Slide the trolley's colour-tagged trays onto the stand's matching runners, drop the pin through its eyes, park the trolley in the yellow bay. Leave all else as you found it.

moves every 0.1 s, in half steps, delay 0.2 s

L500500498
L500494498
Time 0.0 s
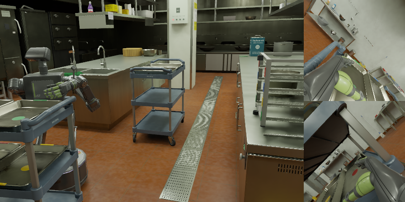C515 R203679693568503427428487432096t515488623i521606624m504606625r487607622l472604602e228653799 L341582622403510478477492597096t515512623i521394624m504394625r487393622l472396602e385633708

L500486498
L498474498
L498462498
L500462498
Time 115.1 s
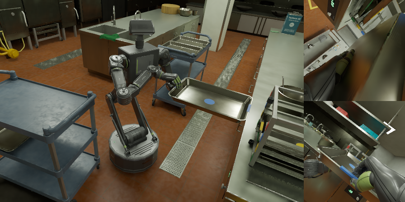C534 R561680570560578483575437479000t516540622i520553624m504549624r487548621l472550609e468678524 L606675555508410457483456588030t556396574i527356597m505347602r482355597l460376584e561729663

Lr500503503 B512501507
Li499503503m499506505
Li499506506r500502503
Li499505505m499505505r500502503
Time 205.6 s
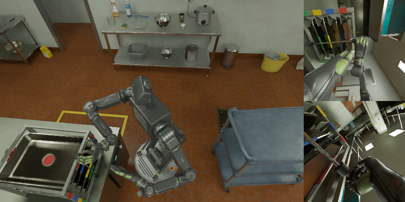C551 R373752350406470485517498401023t515527624i521565626m503566625r487557620l473562609e371749440 L442765346482449584596474505028t555396575i527357597m505349605r482355597l460376584e542804338

R501504504
hold
R500496504
hold
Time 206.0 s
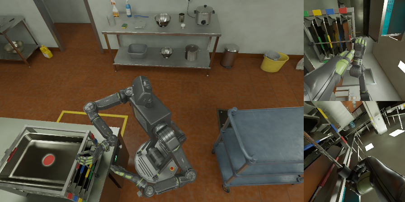C551 R373754350406470485516499401023t515527624i521565626m503566625r487557620l473562609e372750440 L442765346482449584596474505028t555396575i527357597m505349605r482355597l460376584e542804338

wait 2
Rt501513497i500491498m501495498
Rt500505499i500497499m500498499
Rt500499500i500501500m500501500r500501500l500501500
Rt500497500i500503500m499503500r500504500l500504500
Rt500495500i500505500m500505500r500506500l500506500
Rt500491499i500511499m500510500r500514501l499514500
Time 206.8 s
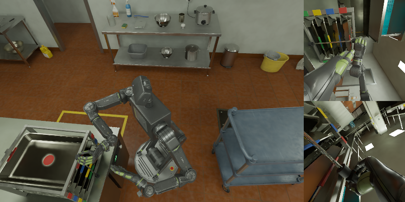C551 R373754350406470485516498401025t515526624i521566626m504566625r487558620l473562609e372750440 L442765346482449584596474505028t555396575i527357597m505349605r482355597l460376584e542804338

Rt500494500i500508500m501507501r500512501l500512500
Rt500497500r500511501l500509500
R502500502t500496500i500504500m500504500r500510500l500507500
R509498505r500507500e503494494 L496502501494498501500
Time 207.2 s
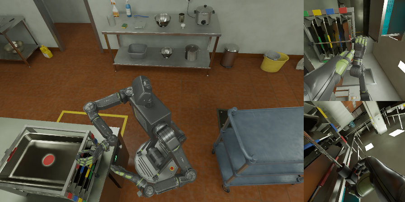C551 R373753350406470485516498401043t515518624i521576625m504575625r487571621l473576609e372750440 L442765346482449584596474505028t555396575i527357597m505349605r482355597l460376584e542804338

R521494507t500497500m500503500e503490490 L492508501484496502500
R537490509 L486516498471492504500
R553488511498500498500t500495500i500505500m500506500r500505500l500505500 L480522498461488505500
R562480502497500496500t500494500i500507500m500507500r500507500l500507500 L476522495455486505500
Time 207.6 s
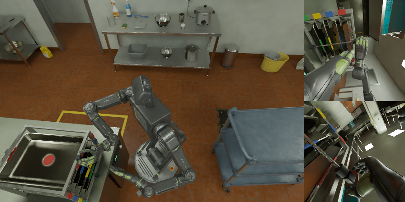C551 R376753350406470485516498401049t515515624i521579625m504579625r487579621l472581609e372749439 L440767346480456588597476510028t555396575i527357597m505349605r482355597l460376584e541804337

R561478493495502491500 L474526495453484506500
R541470495490504483500 L472526495451484506500
R516464504487506474500 L472524495451484506500
R480464534487508472500e493492511 L473524493451484506500
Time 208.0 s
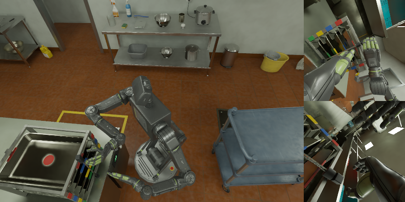C551 R388750350405473486516496401060t515510624i521585625m504585625r487585621l472588609e376750431 L435773344473482595596484525028t555396575i527357597m505349605r482355597l460376584e539802333

R452468563487508472500 L471524492451484506500
R440472581487508476500 L471522492453484504500
R439476587488510480500 L471522490453484504500
R441476585486510480500e468502579 L471522486451484506500
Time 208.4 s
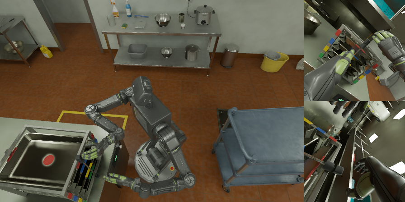C551 R385743356401492492509484402062t515509624i521586625m504586625r487586621l472588609e375749434 L429780342461516591592501539028t555396575i527357597m505349605r482355597l460376584e538799330

R444478582485510478500e472502581 L474524485451482506500
R444478576479510471500e478506576 L474522483453482504500
R447480570476510467500 L474522483455484503500
R452480563472510462500 L474518481453484502500
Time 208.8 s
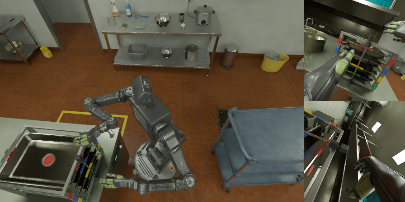C551 R369739377401511500497472404062t515509624i521586625m504586625r487586621l472588609e368750452 L421787337448549570585523547028t555396575i527357597m505349605r482355597l460376584e537796327

R455482557471508460500 L474514481455484503500
R457488555468506462500 L476514481458482501500
R461494556466504464500 L476512481460482497500
R461496558466504464500 L476508479460480495500
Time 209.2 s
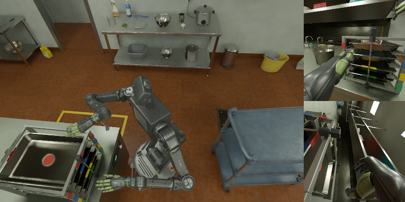C551 R359736390408540500480455413062t515509624i521586625m504586625r487586621l472588609e365754465 L414792331441567544579540546028t555396575i527357597m505349605r482355597l460376584e535795325

R458500559464502465500e509524578 L476504479461478493500
R456506561462502467500 L478502479461476491500
R454512565462502467500 L480498479459474489500
R451520569459502471500 L481496477462470485500
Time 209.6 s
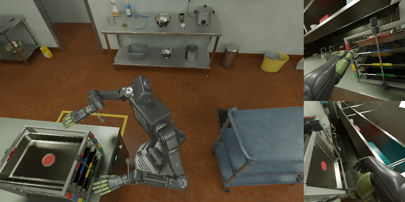C551 R350737401422562488464441427062t515509624i521586625m504586625r487586621l472588609e366759480 L409795325440579513574550545028t555396575i527357597m505349605r482355597l460376584e527802327

R453524571459502473500 L481492477466470484500
R463528568463504477500 L486490484471476486500
R476530562468506482500 L491490489477482489500
R491522543477504489500 L497494492487488492500
